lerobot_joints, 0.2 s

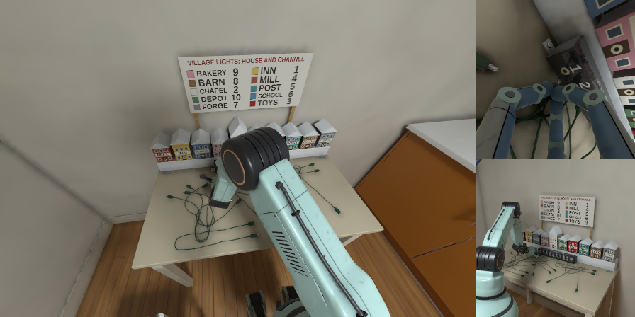R joints -28 46 109 40 -46 43, 590 213 835, 85 -4 -53, 23 -88 42, 2, tips 0 -12 145, 1 1 140, -11 8 145. Torso joints 253. Base. Camera 54 199 1503, 69 -10 -71, -14 -99 0
{"j1.pos": -27.7, "j2.pos": 46.0, "j3.pos": 108.7, "j4.pos": 39.8, "j5.pos": -46.0, "j6.pos": 43.3, "grip.pos": 1, "thumb_x.pos": 0.0, "thumb_y.pos": -12.3, "thumb_z.pos": 145.5, "index_x.pos": 1.3, "index_y.pos": 0.9, "index_z.pos": 140.4, "middle_x.pos": -10.8, "middle_y.pos": 7.6, "middle_z.pos": 145.2, "t1.pos": 252.7, "forward.pos": 0.0, "left.pos": 0.0, "turn_left.pos": 0.0}

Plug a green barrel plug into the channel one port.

{"j1.pos": -27.1, "j2.pos": 44.9, "j3.pos": 103.8, "j4.pos": 49.1, "j5.pos": -36.9, "j6.pos": 34.4, "grip.pos": 0, "thumb_x.pos": 0.0, "thumb_y.pos": 1.7, "thumb_z.pos": 138.5, "index_x.pos": -5.7, "index_y.pos": -3.1, "index_z.pos": 135.4, "middle_x.pos": 6.2, "middle_y.pos": -3.4, "middle_z.pos": 134.2, "t1.pos": 252.8, "forward.pos": 0.0, "left.pos": 0.0, "turn_left.pos": 0.0}
